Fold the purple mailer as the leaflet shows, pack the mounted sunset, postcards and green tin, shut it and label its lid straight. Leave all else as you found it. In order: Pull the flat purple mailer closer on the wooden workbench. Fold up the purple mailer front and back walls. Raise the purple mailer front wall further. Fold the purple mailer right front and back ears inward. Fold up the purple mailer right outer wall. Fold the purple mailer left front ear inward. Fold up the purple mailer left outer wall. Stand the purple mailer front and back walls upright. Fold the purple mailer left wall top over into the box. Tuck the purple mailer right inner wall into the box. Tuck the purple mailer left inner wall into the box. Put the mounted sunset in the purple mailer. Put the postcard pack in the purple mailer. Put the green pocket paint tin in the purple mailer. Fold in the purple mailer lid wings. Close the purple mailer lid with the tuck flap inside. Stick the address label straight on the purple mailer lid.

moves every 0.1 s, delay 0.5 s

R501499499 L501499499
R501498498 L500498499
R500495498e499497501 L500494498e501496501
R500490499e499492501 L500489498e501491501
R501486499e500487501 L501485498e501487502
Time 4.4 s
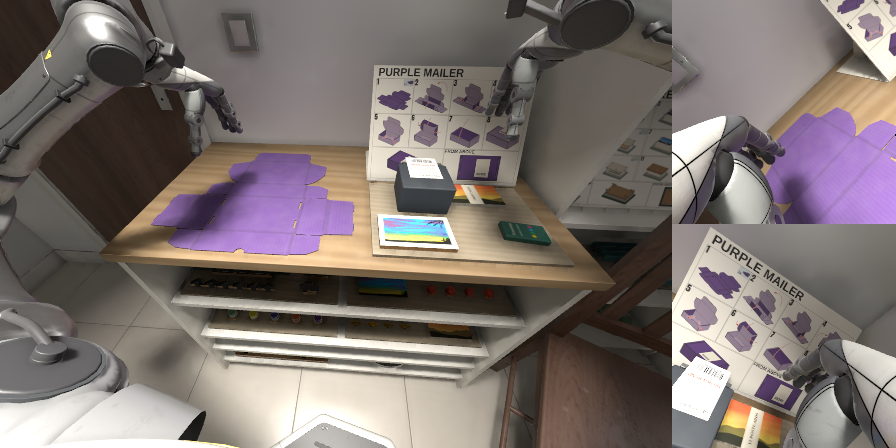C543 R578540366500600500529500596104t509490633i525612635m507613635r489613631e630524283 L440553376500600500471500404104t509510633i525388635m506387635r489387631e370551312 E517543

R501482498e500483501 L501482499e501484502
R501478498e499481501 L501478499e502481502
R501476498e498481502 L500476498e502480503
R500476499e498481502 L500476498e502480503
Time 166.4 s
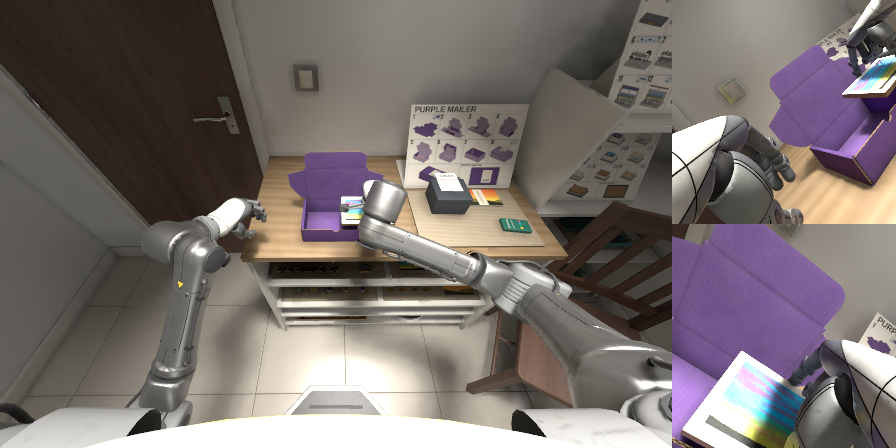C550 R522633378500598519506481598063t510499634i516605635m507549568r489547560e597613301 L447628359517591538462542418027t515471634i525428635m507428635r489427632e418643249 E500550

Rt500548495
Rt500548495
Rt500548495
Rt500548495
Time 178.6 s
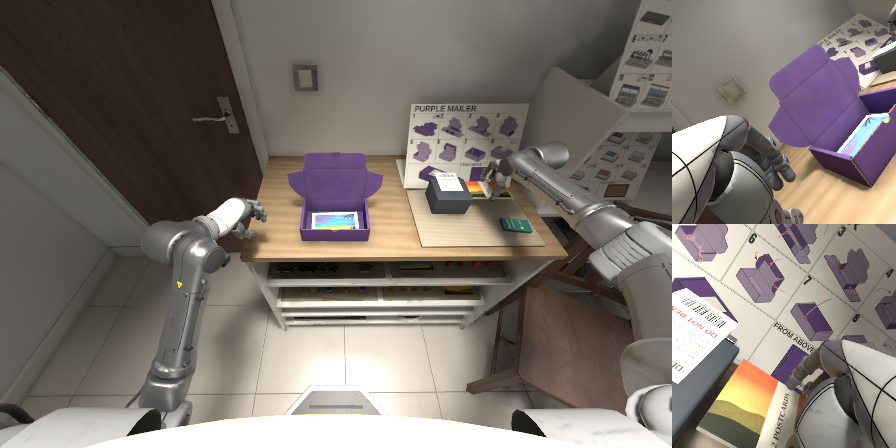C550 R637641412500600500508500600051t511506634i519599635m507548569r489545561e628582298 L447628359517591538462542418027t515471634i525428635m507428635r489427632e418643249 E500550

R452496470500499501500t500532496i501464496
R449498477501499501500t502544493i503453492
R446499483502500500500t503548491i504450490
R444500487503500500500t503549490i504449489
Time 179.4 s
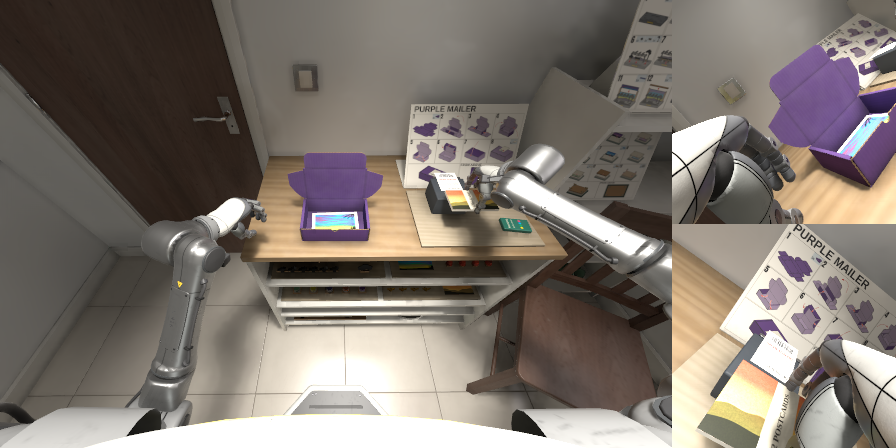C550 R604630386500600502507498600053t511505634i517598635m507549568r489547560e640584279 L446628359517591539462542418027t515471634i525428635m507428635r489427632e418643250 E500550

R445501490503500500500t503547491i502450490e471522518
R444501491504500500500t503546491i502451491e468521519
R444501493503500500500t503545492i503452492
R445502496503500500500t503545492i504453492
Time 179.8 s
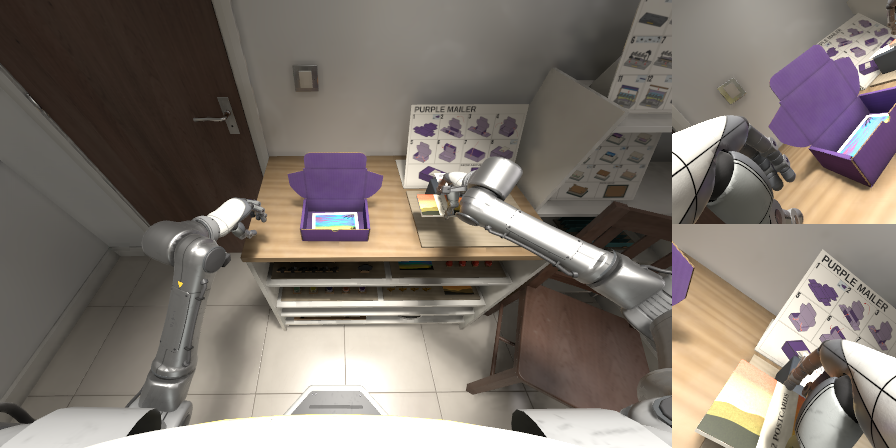C550 R580631381500600507508493599052t511505634i518598635m507549568r489547560e634593283 L447628359517591538462542418027t515471634i525428635m507428635r489427632e418643249 E500550

R445503499503499500500t503544492i503452491
R445504501503499500500t503545492i502451491e458512521
R445504502503500500500t503546491e457509521
R446504504503500500500t503546492e455508519
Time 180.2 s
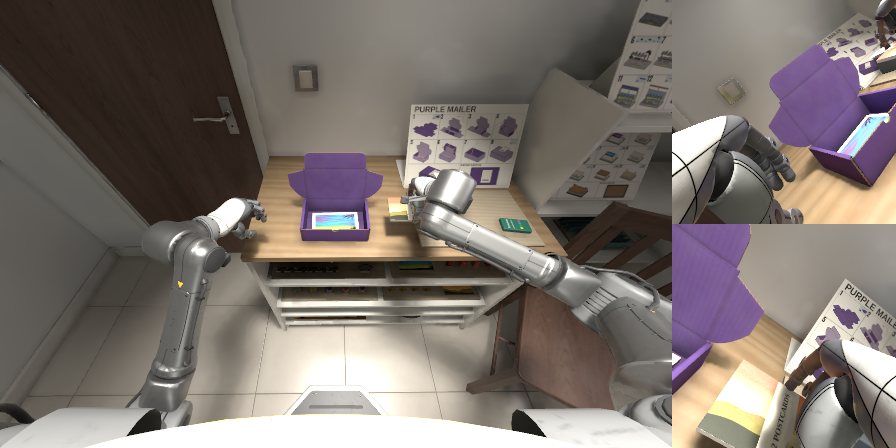C550 R556631377500599513507487599052t511505634i516598635m507549568r489547560e621603290 L447628359517591538462542418027t515471634i525428635m507428635r489427632e418643250 E500550

R446505505t503545492e454506517
R447506509502500501500t504545492e453502517
R452506512t504546491e456499515
R471504507t504546491i503451490
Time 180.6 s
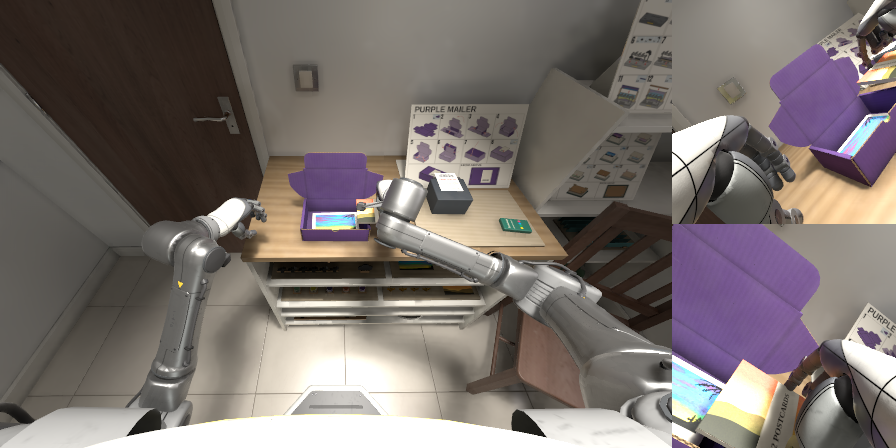C550 R532633377500599517507483598052t511505634i517598635m507549568r489547560e604611299 L447628359517591538462542418027t515471634i525428635m507428635r489427632e418643249 E500550

Rt504546491
R502499499t504546492
Rt504545492i503452491
Rt504545492i503453492
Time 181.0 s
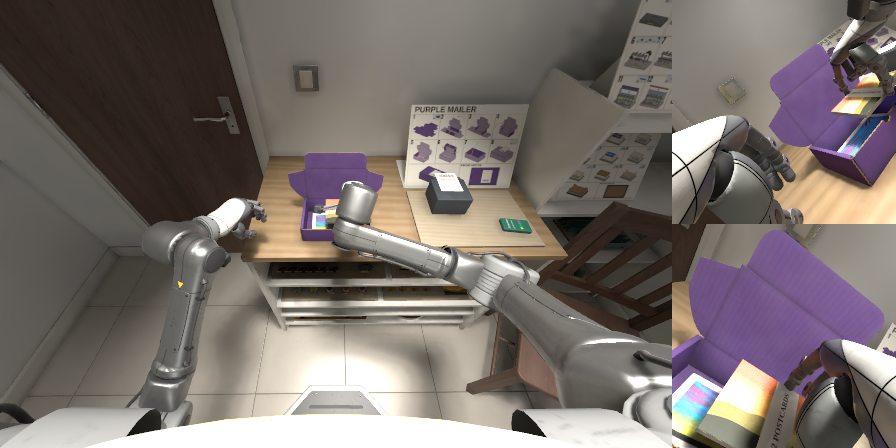C550 R508636381500598520507480598052t511505634i518598635m507549568r489547560e584613307 L447628359517591538462542418027t515471634i525428635m507428635r489427632e419643249 E500550

Rt503545492i502452491
R501499500t504545492
R503499499t504546491i502451490
R503499499t504546492i505451491
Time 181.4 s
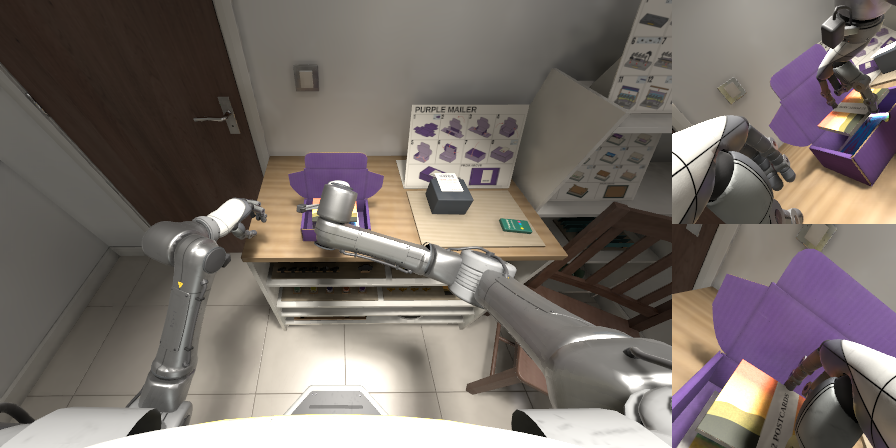C550 R501637383500598521507479598052t511505634i518598635m507549568r489547560e577613309 L447628359517591538462542418027t515471634i525428635m507428635r489427632e419643249 E500550

Rt504545492i505452492 L501499499
Rt504545492i505453492
Rt504545492i504452491
R500504501499500500500t504545492i504451491
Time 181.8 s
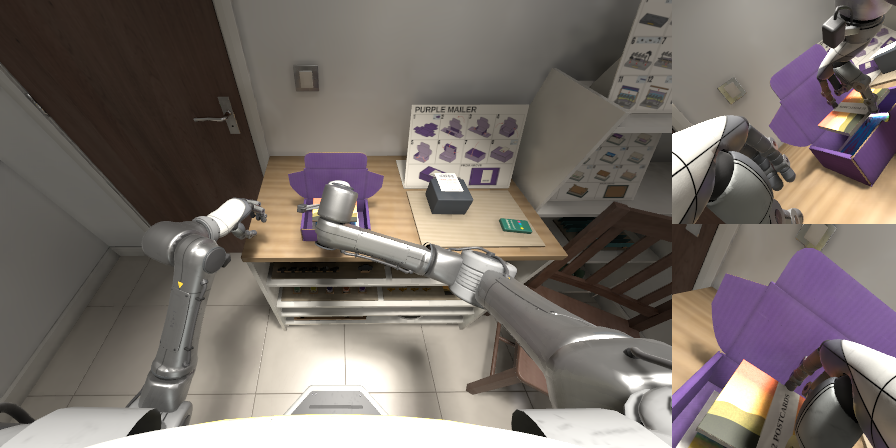C550 R501637383500598521507479598052t511505634i515598635m507549568r489547560e577613309 L447628359517591538462542418027t515471634i525428635m507428635r489427632e419643249 E500550

R501516504497500500500t504545492
R501526506494500500500t504545492
R501529505489500500500t504545492
R501526503487500500500t504546491e492497505
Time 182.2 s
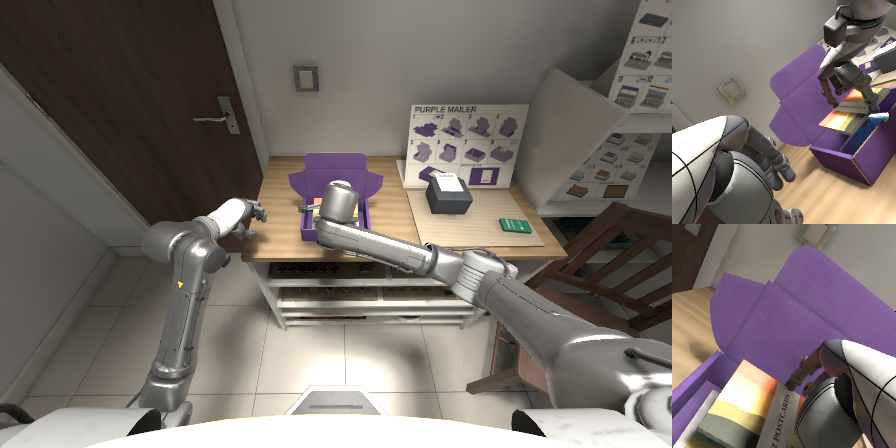C550 R501637383500598521507479598052t511505634i517598635m507549568r489547560e577613309 L447628359517591538462542418027t515471634i525428635m507428635r489427632e419643249 E500550

R500520502490499500500t504546491
R501514500494499500500t502526498i500472498
R501506499t500502500i500497500
Rt500499500i500501500
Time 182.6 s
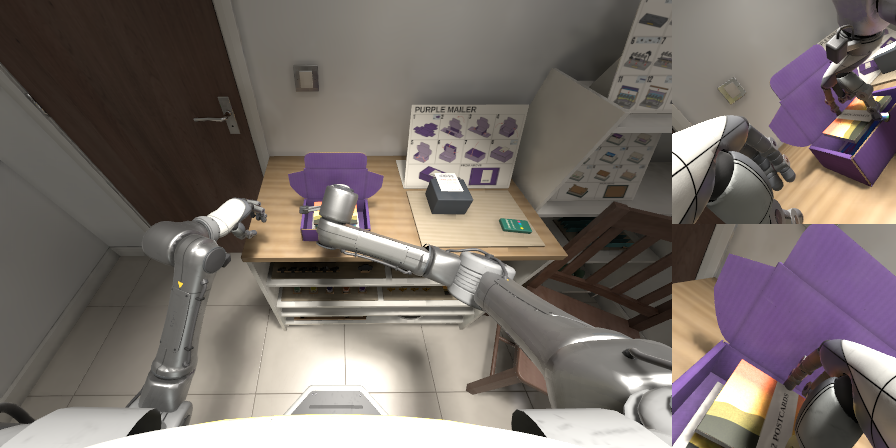C550 R501644385500599516507484599052t511505634i519598635m507549568r489547560e576614309 L447628359517591539462542418027t515471634i525428635m507428635r489427632e419643249 E500550

hold
Ri500501500
Rt500501500
Rt499497500i500504500
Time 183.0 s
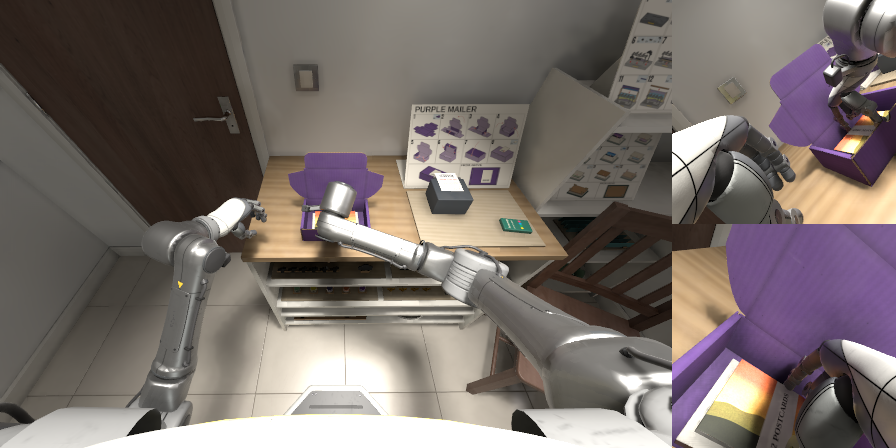C550 R501654385500600500506500600052t511505634i519598635m507549568r489547560e573613310 L447628359517591538462542418027t515471634i525428635m507428635r489427632e419643249 E500550

Rt499492499i499507500m500499505r500498505
Rt498490500i498509500m500498508r500497507
Rt499495500i498504500m500498508r500497507
Ri499499500m500500506r500499506
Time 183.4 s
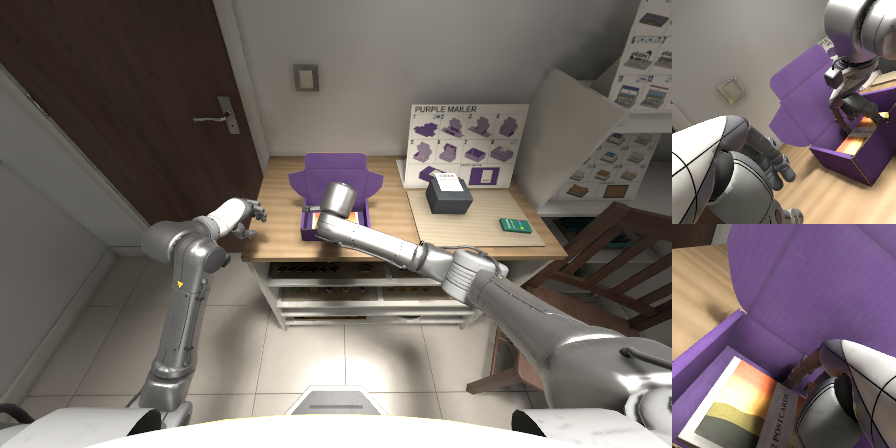C550 R501654386500600500506500600056t511503634i519601635m507549568r489547560e573613310 L447628359517591538462542418027t515471634i525428635m507428635r489427632e419643249 E500550

Rm500500505r500500505
Rt500507501i500496501r500500503
Rt500521502i500485502m500500499r500500498
Rt501533501i501473502m500500496
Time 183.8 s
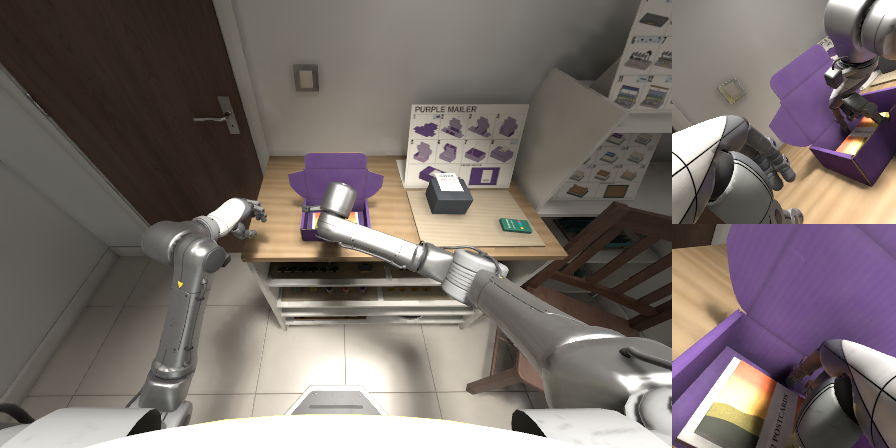C550 R501654386500600500506500600067t509495634i517609635m507547574r489544566e573613310 L447628359517591538462542418027t515471634i525428635m507428635r489427632e419643249 E500550

Rt500526500i501477501r500500497
R501499499t499519501i500487501m500500497r500500497
R501497499t500520501m500500497r500500497
R501494499t500523501i500487501m500500497r500501497
